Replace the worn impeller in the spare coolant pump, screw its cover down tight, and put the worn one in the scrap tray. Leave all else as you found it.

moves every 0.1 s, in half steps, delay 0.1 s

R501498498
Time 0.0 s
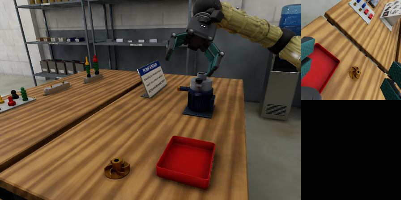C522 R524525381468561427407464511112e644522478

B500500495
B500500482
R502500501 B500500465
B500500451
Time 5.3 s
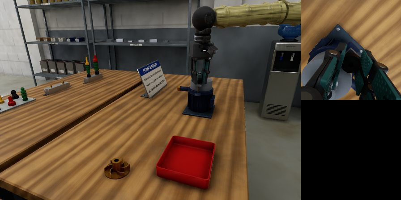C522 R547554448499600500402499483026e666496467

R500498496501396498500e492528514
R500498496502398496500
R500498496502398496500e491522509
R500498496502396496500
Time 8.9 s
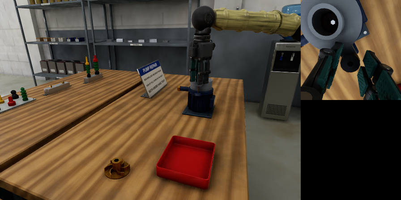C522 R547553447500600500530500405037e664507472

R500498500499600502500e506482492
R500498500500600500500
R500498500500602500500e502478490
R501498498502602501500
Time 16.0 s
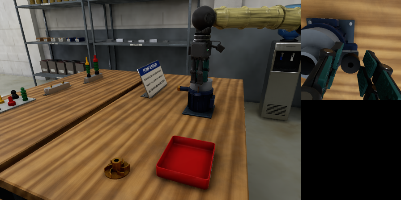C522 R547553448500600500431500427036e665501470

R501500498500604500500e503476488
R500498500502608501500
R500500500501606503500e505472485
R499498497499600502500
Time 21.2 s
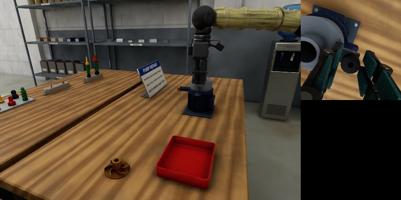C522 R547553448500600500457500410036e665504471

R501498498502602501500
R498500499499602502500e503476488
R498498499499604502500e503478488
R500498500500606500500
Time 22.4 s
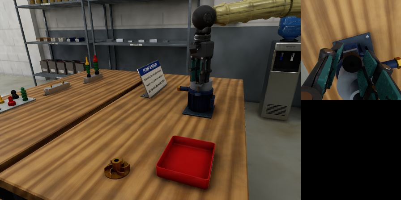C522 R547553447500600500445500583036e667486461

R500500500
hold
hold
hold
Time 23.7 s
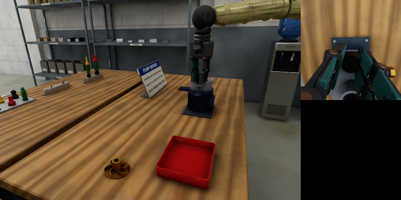C522 R547553448500600500419500559027e667490463

R500498496498394499492e498532519
R500496496498394499500
R500496496499394497500e495530515
R500496496501394498504
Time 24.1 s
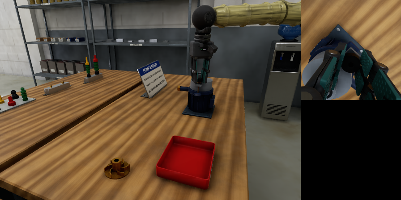C522 R547553448500600500402500483026e666496467

R500496496501396498500e494526513
R500496496501398498500
R500494496501398498500e493522510
R500494496501398498500
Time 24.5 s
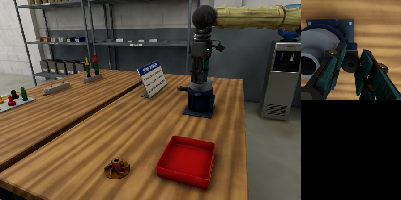C522 R547553448499600500444500417026e666502470

R500494496501398498500e491520509
R500494496501398498500
R500494496501396498500e490518507
R500494496501398498500
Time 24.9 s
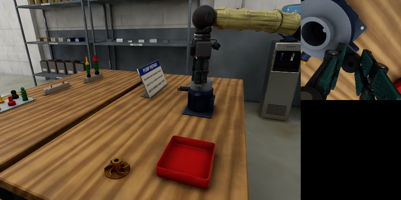C522 R547553448499600499518499402026e665507473

R500492496503398499500e490516507
R500492496503400499500e492518507
R500492496501398498500e493516506
R500492496500398500500e494512504
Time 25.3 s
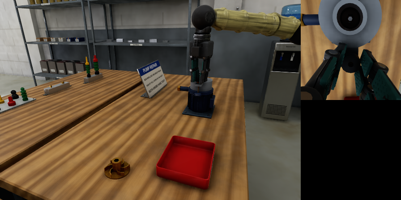C522 R547553448500600500582500442026e663511474

R500492496500398500500e493516506
R500490496501398498500e493516506
R498490495501400498500e494512504
R498490495501398498500e494512504
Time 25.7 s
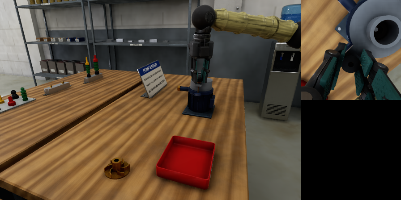C522 R547553448500600500599500516026e662515476

R498490495501398498500e494512504
R500492496501400498500e494512504
R500498496498416499500e494514504
R500500496498438499500
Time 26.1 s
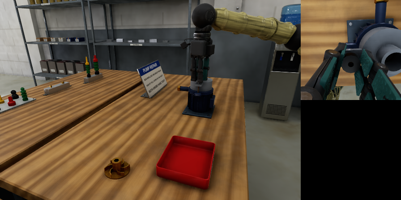C522 R547551448500600501560499580026e661518477

R500500496500466500500
hold
hold
R498486495
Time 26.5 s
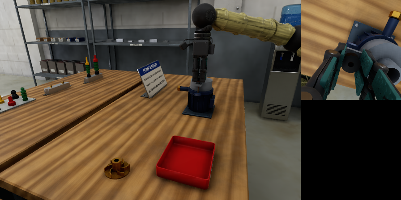C522 R547551448500600501534499594026e661519477

R499472493498504499500
R508462477500522500500
R517466464500546500500
R522490451499568502500e511486496
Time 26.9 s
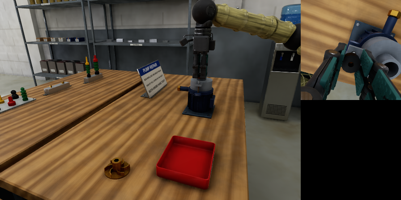C522 R548546446500600500540500592026e661516476

R525514445499582502500e513494500
R523532449500588500500e513494500
R520542456498590499500e512494499
R515548463497592501500e512498499
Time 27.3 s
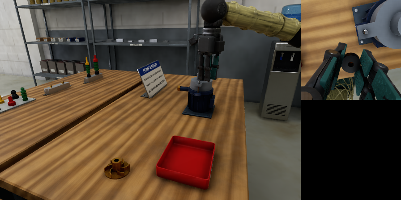C522 R553548435500600501584500554026e664514475

R513550471499596502500e509500500
R512550475500596500500e506500501
R512554475500598500500e507494499
R511556476499598502500e505498498
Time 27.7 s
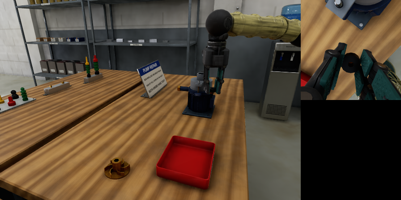C522 R556559428500600500599500486026e666513475

R509556480499598502500e504504502
R508558482500596500500
R507568484500596500500
R507572484499594502500e497506501
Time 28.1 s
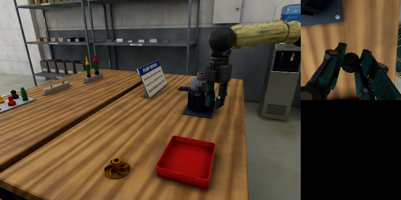C522 R558572423500600500563500422026e666513475

R505568489499580502500e496512505
R503560493499560502500e494512504
R500544496500534500500e494510504
R502528496500512500500
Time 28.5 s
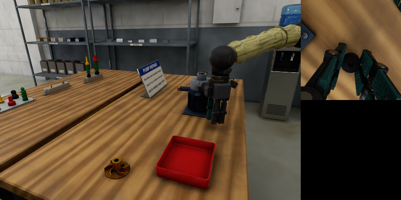C522 R559588421500600500508500400026e665515476

R500516500
hold
hold
R500500500500500500516
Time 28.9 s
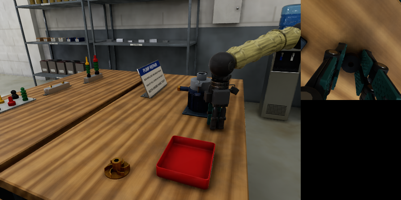C522 R559592421500600500503500400026e664516476

hold
hold
hold
R498492499
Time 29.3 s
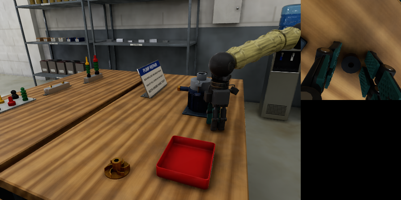C522 R559592421500600500503500400043e665516476

R498474499
R500452500500508500500
R501434503500526500500e510476492
R499422506500548500500e514470489
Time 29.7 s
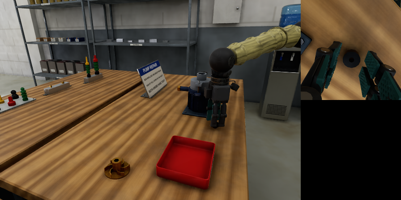C522 R559586421500600500500500400043e666513475

R499410517500572500500e518462484
R500404529500588500500e525458483
R500410538500596500500e524460482
R500422544500596500500e523464484
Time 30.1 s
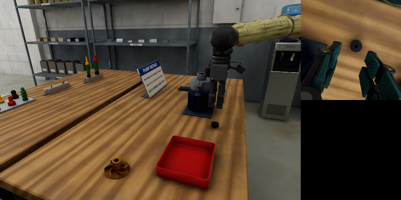C522 R559567425500600500452499412043e670506472

R498432552500598500500e520468485
R500438557501598498500e520470485
R502446563501598498500e520474485
R500454566502598501500e519478487
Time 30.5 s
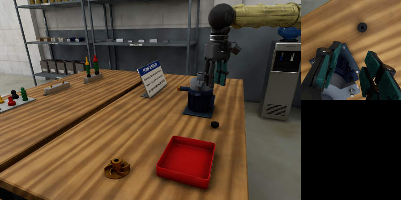C522 R559551436500600499405500468043e675499469

R500462572502598501500e516480490
R501470580502598501500e513482491
R500482586502596501500e512488492
R502490591502592501500e508490493
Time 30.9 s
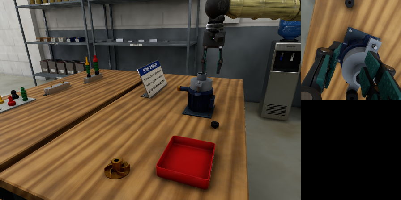C522 R560543452500600499409500541043e679494467

R502498591502582501500e504494495
R502502582502566501500e498498499
R499506564503546499500e497500501
R499506541503526499500
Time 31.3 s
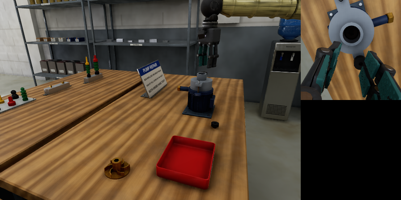C522 R560542472500600499450500587043e680493466

R499502517502512501500
hold
R501500498
hold
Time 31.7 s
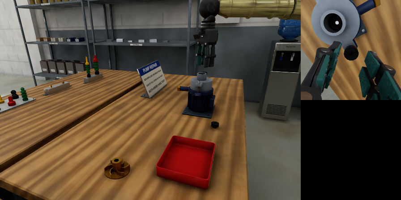C522 R560542478500600500462500592043e680493466

R498500499
R499498497500500500497
R499510497
R500524500
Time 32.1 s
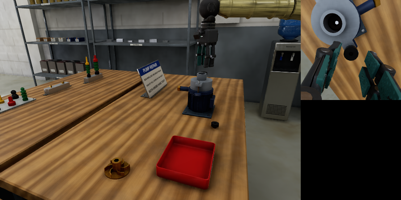C522 R560543478500600500462500592041e680493466

R499534502501498498500
R500536500
R499534497e500518509
R499528497
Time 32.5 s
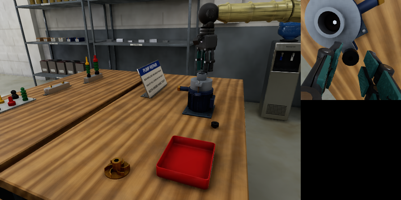C522 R560549478501600500461500592040e680495467

R500520500
hold
hold
R499498497499500502476
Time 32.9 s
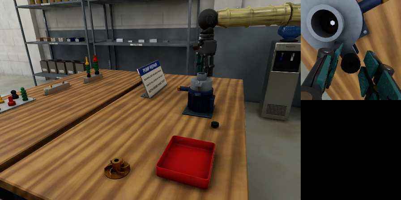C522 R560554478501600500461500592040e680497468

hold
R500498500500500500500
hold
hold
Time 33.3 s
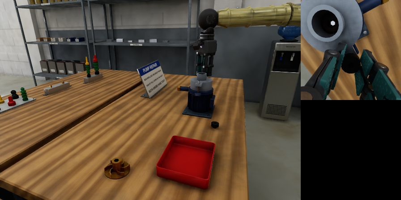C522 R560554478500600500461500592026e680497468

hold
hold
R499498497500476500500
R499498497500448500500
R499498497500424500500e499520511
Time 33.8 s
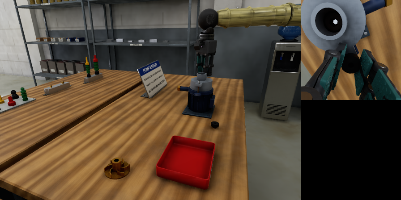C522 R560554478500600500449500586026e680498468

R499498497501406498500
R499498497501400498500e499524513
R499498497499398497500
R498498499499398497500e498520510
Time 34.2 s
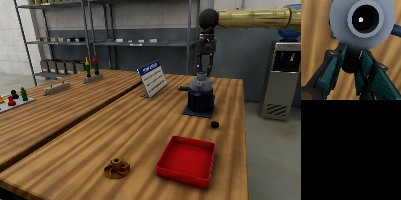C522 R560554478500600500406500533026e680502470

R499498497499398497500
R499498497499398497500e496518509
R499498497501398498500
R499498497501400498500e492516507
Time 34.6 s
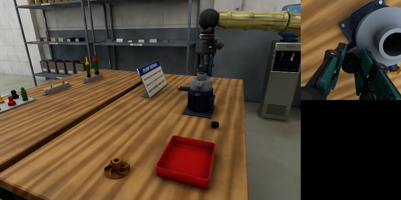C522 R560554478499600500410499457026e680507473

R499498497502398496500
R499498497502396496500e493514506
R497498497502398496500
R499498497501398498500e493512506
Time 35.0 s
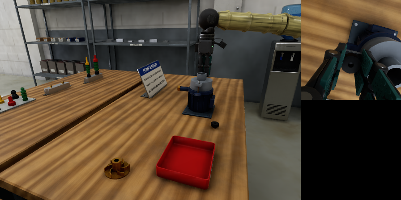C522 R560554478500600499466499406026e680510474

R499498497501398498500
R499498497503398499500e493514506
R497498497503398499500
R497498497501400498500
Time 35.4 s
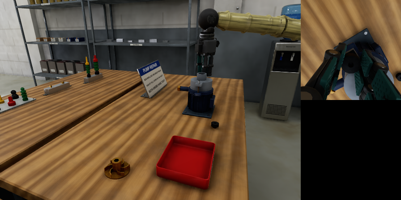C522 R560554478500600499541499409026e679514476

R497498497501400498500e496512505
R497498497501398498500
R499498497501398498500e496512505
R497498497501400498500
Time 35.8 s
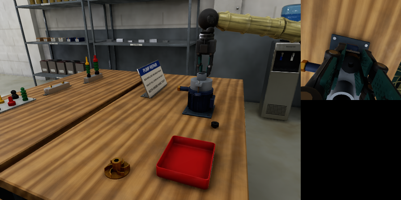C522 R560554478500600500593500463026e679516476

R497498497501398498500
R497498497501396498500e494512504
R497498497501398498500
R497498497501398498500
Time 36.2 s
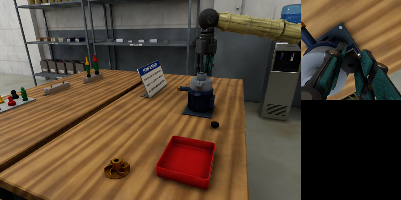C522 R560554478500600500592500540026e678519477

R497498497501412498500e494510504
R497498497501430498511
R497498497501474498500
R497498497501526498500
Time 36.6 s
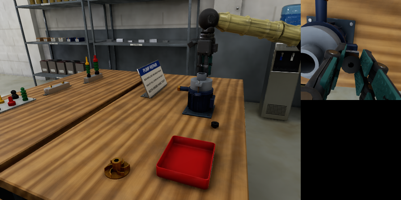C522 R560554478500600500555500584031e678521478

R499498497500564500500
R502500501500588500500e503494497
R502498501502600501500
R500498500502604501500e501494498
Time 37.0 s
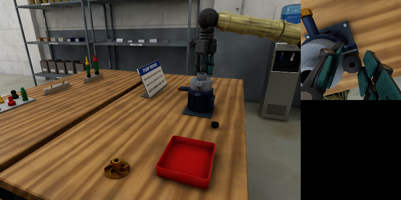C522 R560554478500600500589500545037e678519478

R499498497500602500500
R499500497500602500500
R499500497502602501500
R501498498502602501500e502490496
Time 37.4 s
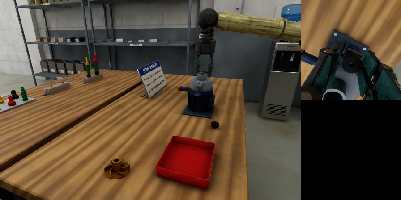C522 R560554478500600500595500469037e678517477

R501498498499600502500
R500500500499600502500
R500498500502602501500e500488496
R499496497502602501500
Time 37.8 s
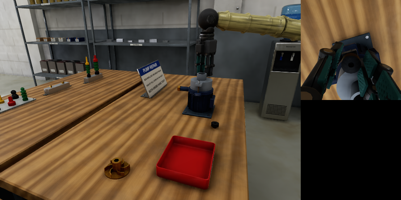C522 R560554478500600500547500412037e679514476

R499500497500602500500
R501500498500602500500e500488496
R500498500499602502500
R500498500499602502500
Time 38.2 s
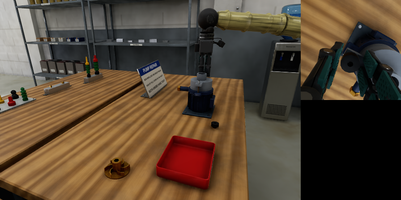C522 R560554478500600500471500404037e679511475

R501498498502602501500e501484494
R499498497502600501500
R498500499500602500500e501486494
R500498500500602500500
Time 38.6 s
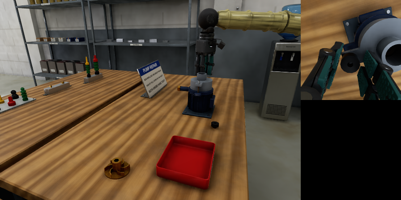C522 R560554478500600500412500452037e680507473

R501498498500602500500e502482492
R501498498502602501500
R501498498501602503500e502482490
R499498497499590502500
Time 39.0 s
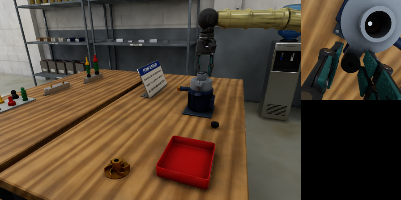C522 R560553478500600500404500527037e680503471

R501500498500570500485
R500500500500524500500e500498500
R498498499500474500500
R500500500500436500500
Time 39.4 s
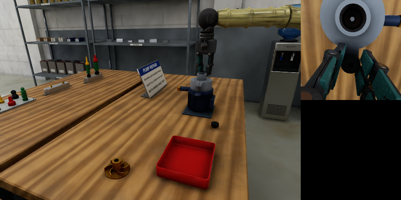C522 R560553478500600500419500558027e680501470

R500500500500410500500e499522511
R498500499500398500492
R498500499500398500500e498522510
R498500499501398498500
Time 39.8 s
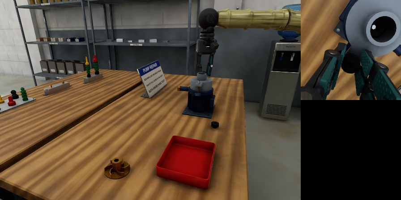C522 R560553478500600500400500495027e680504472

R498500499501396498500e498520510
R498500499501398498500
R498500499501398498500
R496500498501396498500e495518506
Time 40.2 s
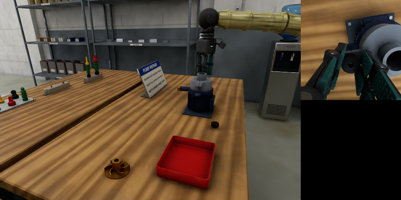C522 R560553478500600500432500427027e680508473

R496500498501398498500
R496500498501398498500
R496500498500398500500e497516507
R497500497500396500500
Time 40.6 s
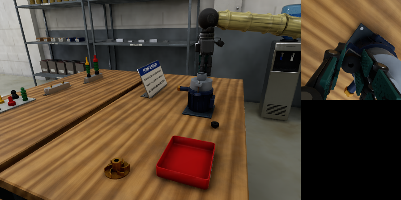C522 R560553478500600500503500400027e679511475

R497500497500396500500
R497500497500398500500e498516505
R497498497501398498500
R497498497499396497500e493514506
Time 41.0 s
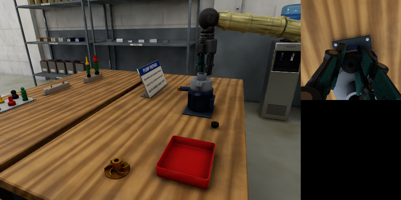C522 R560553478500600500572500430027e679515476

R497498497499396497500
R497498497498396499500
R497498497498396499500e496512505
R497498497501398498500
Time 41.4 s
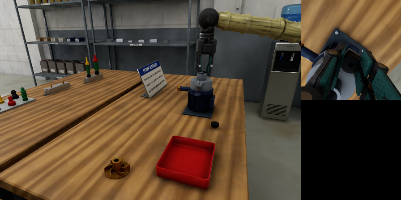C522 R560553478500600500600500501027e679517477

R497498497501398498500e494512504
R497498497501398498500
R497498497501410498500
R499498497501428498500
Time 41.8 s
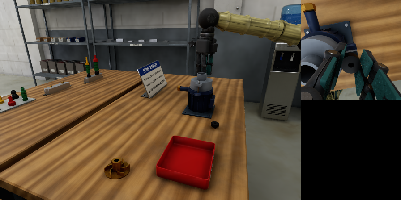C522 R560553478500600500572500570027e678520478

R499498497501456498500e495506502
R499498497501482498500
hold
R497498497501500498504
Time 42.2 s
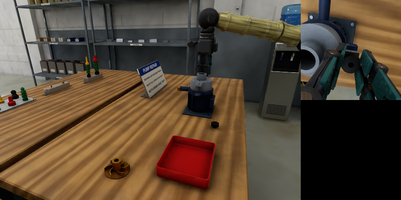C522 R560553478500600500550500587026e678521478

R497498497501502498510
R497498497500518500500
R499500497500542500500
R503500499500568500500
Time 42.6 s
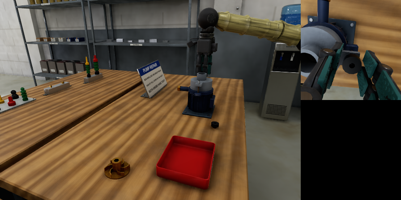C522 R560553478500600500558500581037e678521478

R501500498500590500500e501494498
R498498499500598500500
R500498500500600500500
R501498498502602501500e503492497
